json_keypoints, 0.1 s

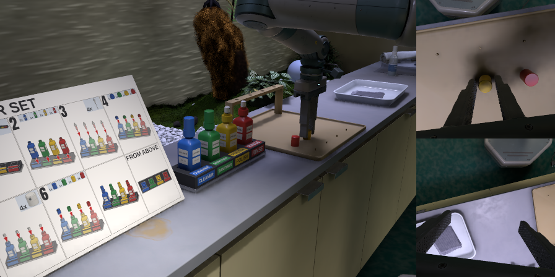R 481 -261 309, 0 0 -100, 14 99 0, 128. L 492 189 28, 0 0 -100, -24 97 0, 35. Base. Camera -354 1265 458, 74 -60 -32, -63 -78 1
{"right": {"points": [481.3, -261.2, 429.0, 470.8, -334.6, 309.1, 490.9, -188.0, 308.9]}, "left": {"points": [492.4, 189.2, 148.3, 485.7, 215.8, 28.2, 499.2, 162.2, 28.3]}, "base": [0.0, 0.0, 0.000]}

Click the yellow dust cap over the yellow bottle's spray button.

{"right": {"points": [481.3, -261.4, 428.9, 470.8, -334.8, 309.0, 490.9, -188.1, 308.9]}, "left": {"points": [491.8, 189.5, 145.0, 485.4, 216.0, 25.0, 498.9, 162.4, 25.1]}, "base": [-0.2, 0.1, 0.000]}
